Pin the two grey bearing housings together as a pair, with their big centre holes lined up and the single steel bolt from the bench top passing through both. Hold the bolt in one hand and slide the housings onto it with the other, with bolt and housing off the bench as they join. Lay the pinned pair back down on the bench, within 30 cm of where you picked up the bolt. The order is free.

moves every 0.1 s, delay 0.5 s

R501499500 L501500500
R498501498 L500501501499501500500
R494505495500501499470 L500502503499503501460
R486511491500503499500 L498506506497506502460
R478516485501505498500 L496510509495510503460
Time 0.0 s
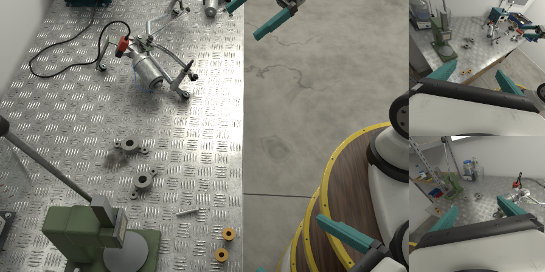C553 R516641443421541454449498586110e616567414 L526635300456557570578486560110e624565300

R471522480501507497500 L493514513494513503465
R466525478501508497500 L492516516493515504500
R464527477501508497500 L492517516492516504500
R463527476501508496500 L493517516492516504500
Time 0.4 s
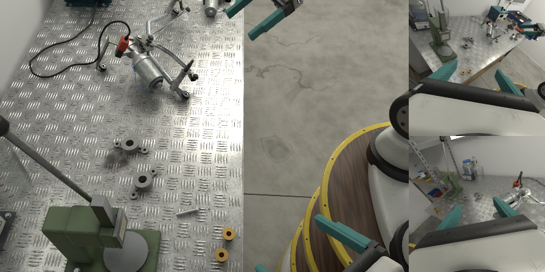C553 R513644441420542456451498587080e615568415 L525636302459558570582489557085e622565299

R463527476501508496500 L493517516492515505500
R463527477501508497500 L492517516492516505500
R463527477501508497500 L492517516492516504500
R463527477501508496500 L492517516492516504500
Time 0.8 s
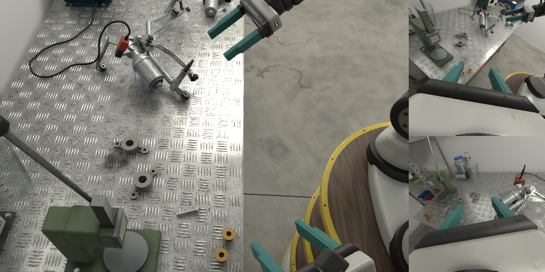C553 R498655431418546465460499592080e610568416 L521643309471563572593499538050e614566295

R464527477501508496500 L492517515492516505500
R464526476501508497500 L492517515492516505500
R464527476501509497500 L491517515492515504500
R463527477501509497500 L491517515492515504500
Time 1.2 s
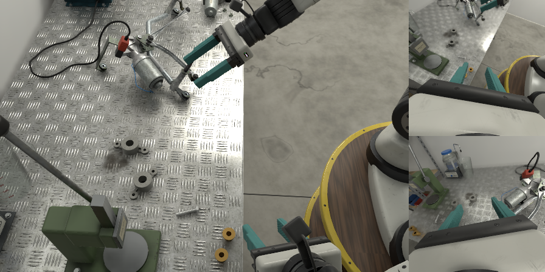C553 R481667421418551475471500596080e598572420 L517652316484571569599508514050e605567293

R463527477501508497500e453517465 L491517515492516505500
R464526479501507497500e454518455 L492517514492516505500
R468523483501506498500e460519453 L492516514492516504500
R474520487501505499500e468519459 L491517515492516504500
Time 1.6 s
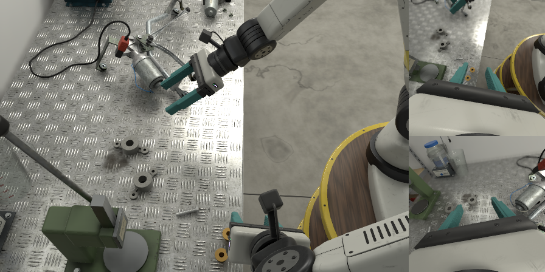C553 R464679411418556486483501599080e581577418 L513659323496578562598515488050e595569292

R482515493501504500500e477516471 L491517515492516505500
R490509497e486511483 L491516515492515505500
R496503500e492507492 L490516514492515504500
R499501501500500500500e496504497 L490517515492516504500
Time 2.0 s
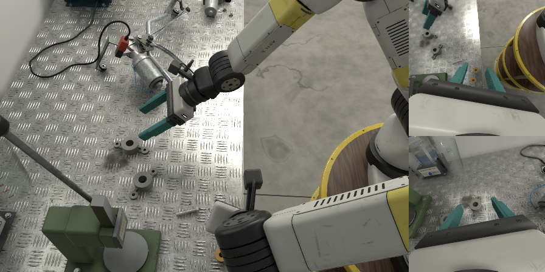C553 R449692401421560494493501600080e562585401 L509667329505585552591518462050e586571293

R500499500 L490517515492516505500
L490516514492516505500
L490516514492516505500
L490516514491516505500
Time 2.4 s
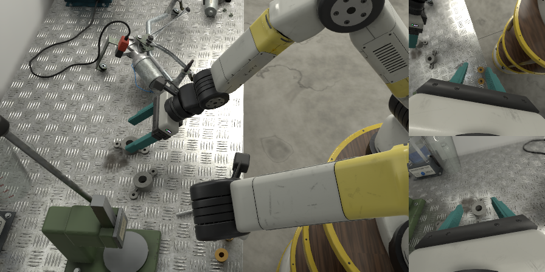C553 R443697399421561497497500600080e556589392 L504675336510591540578518439050e576574296

L490517514491515504500
L489517514492515504500
L489517514493515505500
L490517513493515505500
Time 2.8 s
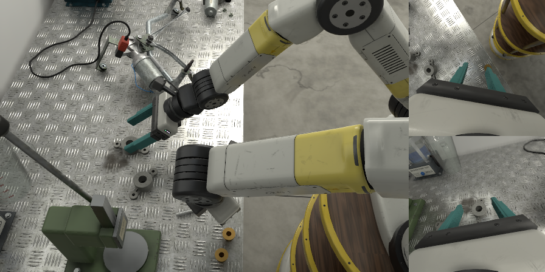C553 R443697399421561497496500600080e556589392 L499683342512596525559514420050e567578302

L492517510494512504500
L494517508495509503500
L497514504497505502500
L500510501499502501500
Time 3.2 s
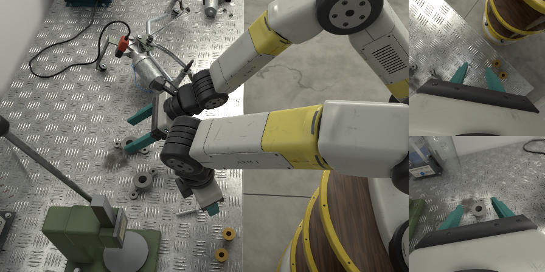C553 R443697399421561497497500600080e556589392 L494691348510599511537506407050e559582309

L501506500
L501502500
hold
hold
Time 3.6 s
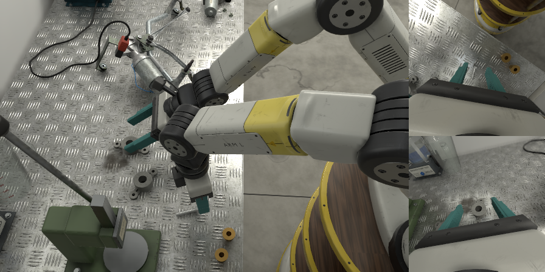C553 R443697399421561497497500600080e556589392 L491698352507600502523500403050e554586315

hold
hold
L502499500
R502499499 L502498499
hold
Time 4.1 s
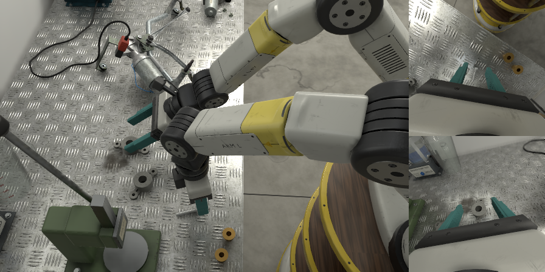C553 R443697399421561497497500600080e556589392 L490700352507600502523500403050e554587315

R501498500
hold
R501499500500500500492 L501500500500500500490
R500501500 L501503500
R498504500500500500484 L501507500500501500482
R495508500e489510493 L501513500
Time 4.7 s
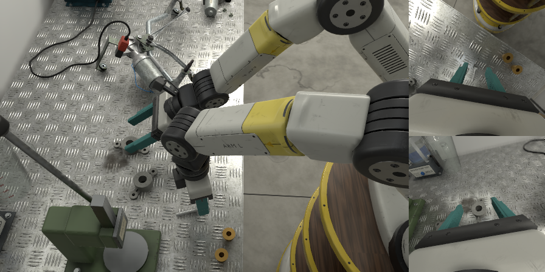C553 R443697399421561497496500600080e556589392 L491699352507600502523500403050e554586315

R493513500e486514489 L501519500
R494516499e485515488 L501520500
R497516499e486515487 L501515500
R499512499e489513489 L502510499500501500500
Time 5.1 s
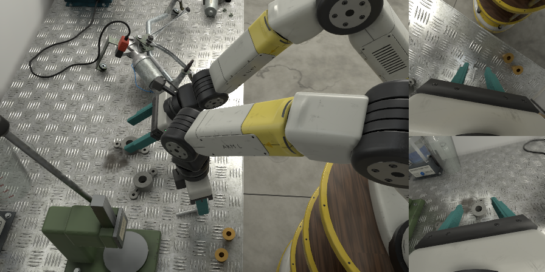C553 R442697399421561497496500600079e555590392 L491701352507600502522500403032e553587315

R500509499e491510493 L502505499
R501506500 L501501500500500500500
R501503500
hold
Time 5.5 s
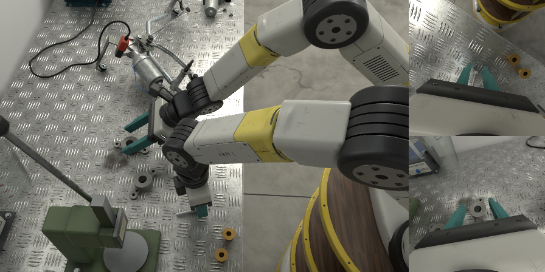C553 R440704399421561497496500600064e550595387 L491709352507600502522500403032e550590316

R501500500
R501499500500500500460 L501500500500500500468
R501499500500500500460
R501499500500500500460
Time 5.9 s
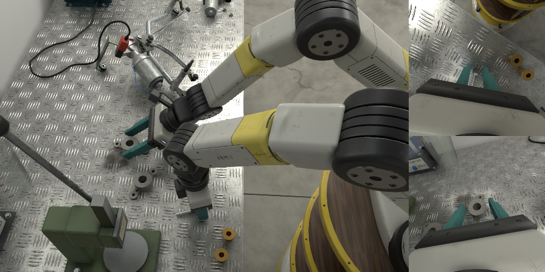C553 R439707399421561497496500600064e548598385 L491711352507600501522500402032e549591317

hold
R501499500500500500460
R501499500500500500460
R501499500500500500490
R501499500500500500490
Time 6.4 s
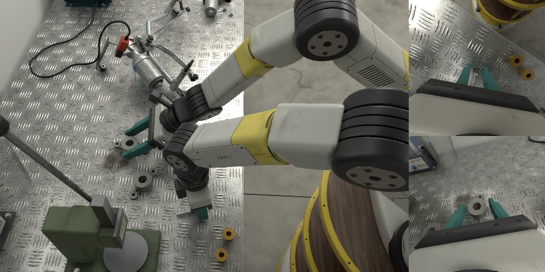C553 R439708399421561497496500600064e547598385 L491711352507600501522500402032e549591317

R501499500500500500490
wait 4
L501495500
L501490500
L501485500502501501500
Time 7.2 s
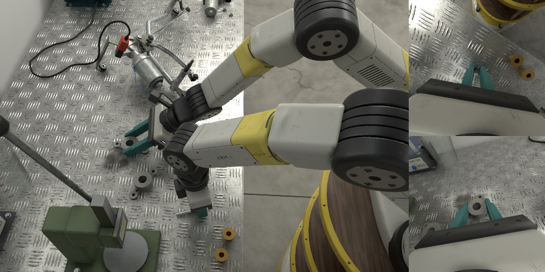C553 R439708399421561497496500600046e547598385 L491711352507600501522500402018e549591317

L501483500504503502500
R503495500 L502484501507505504500
R504490499 L503485502510506505500
R507483498499499500500 L503488503512508506500
R510478496498497498500 L503491503514509507500
R513478491496493496500 L504491503514509508500
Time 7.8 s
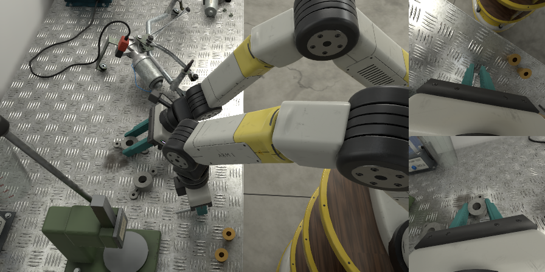C553 R439708399421561497496500600046e547598385 L491706352506600503520502402018e552588314

R514479487494491495500 L504491503514509508500
R512483489494491495500 L503493503511507505500
R510490490495492495500e511500546 L502495502508505504500
R508492492496493496500e508504541 L502496502507505503500
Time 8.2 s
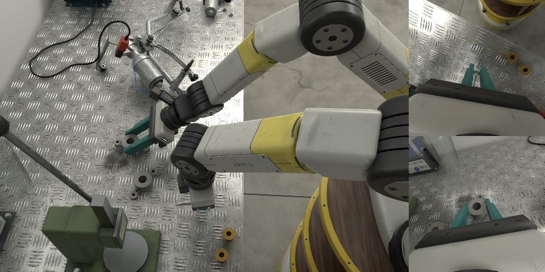C553 R441703399421562496495501600046e552593389 L491701353499598519509519402018e558584304

R507490492496494498500e506502522 L502496501506504503500
R509488490495493497500e503496496 L503495502508505504500
R515488484493489493500e501494482 L504493502511508506500
R520486481492486491500 L505491502514509507500
